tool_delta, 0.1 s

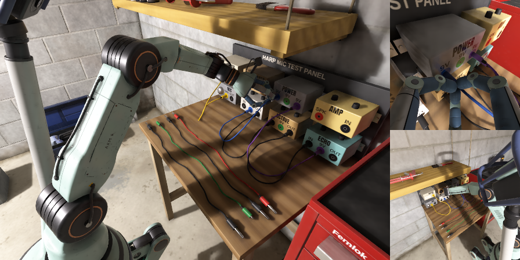R 256 388 686, 86 45 -25, -42 35 -84, 2, tips 0 -6 129, 9 6 134, -9 6 134. Base. Camera 535, -3 60 80, 100 6 0

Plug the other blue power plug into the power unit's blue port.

R499492508500500500498t500500500i488493492m513493491 B500500500
